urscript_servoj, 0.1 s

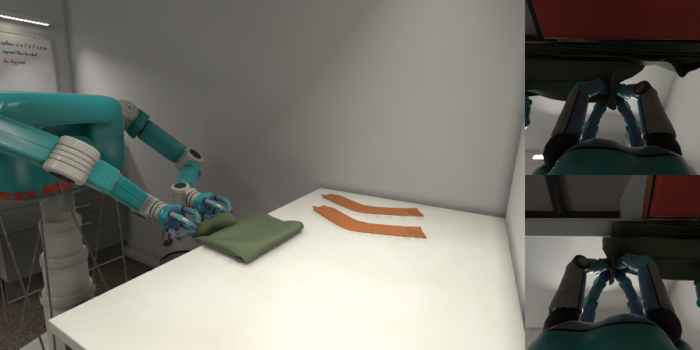R joints 81 4 -110 77 7 -100 84, 549 -13 836, 97 -21 -13, 23 68 70, 6, tips 0 -10 119, 11 0 119, 0 10 119, -9 0 119. L joints 41 38 -68 100 -38 -54 53, 578 128 839, 97 -23 -12, 8 70 -71, 5, tips 0 9 120, 10 0 119, 0 -9 120, -6 0 118. Torso joints 403. Base. Camera 1025 -750 1177, -35 91 -21, 93 36 2
servoj([1.4087, 0.0619, -1.9261, 1.3519, 0.1273, -1.7430, 1.4631]) # right
rq_move(243) # right
set_thumb([0.000, -0.010, 0.119]) # right
set_index([0.011, 0.000, 0.119]) # right
set_middle([0.000, 0.010, 0.119]) # right
set_ring([-0.009, 0.000, 0.119]) # right
servoj([0.7236, 0.6578, -1.1866, 1.7379, -0.6700, -0.9379, 0.9168]) # left
rq_move(246) # left
set_thumb([0.000, 0.009, 0.120]) # left
set_index([0.010, 0.000, 0.119]) # left
set_middle([0.000, -0.009, 0.120]) # left
set_ring([-0.006, 0.000, 0.118]) # left
set_torso([0.403])
set_base([0.000, 0.000, 0.0000])

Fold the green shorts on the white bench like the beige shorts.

servoj([1.4072, 0.0599, -1.9258, 1.3504, 0.1278, -1.7438, 1.4634]) # right
rq_move(255) # right
set_thumb([0.000, 0.007, 0.107]) # right
set_index([-0.016, 0.000, 0.099]) # right
set_middle([0.000, -0.016, 0.099]) # right
set_ring([0.016, 0.000, 0.099]) # right
servoj([0.7215, 0.6582, -1.1867, 1.7381, -0.6730, -0.9376, 0.9178]) # left
rq_move(255) # left
set_thumb([0.000, -0.010, 0.106]) # left
set_index([-0.020, 0.000, 0.097]) # left
set_middle([0.000, 0.019, 0.097]) # left
set_ring([0.018, 0.000, 0.097]) # left
set_base([0.000, 0.000, 0.0003])
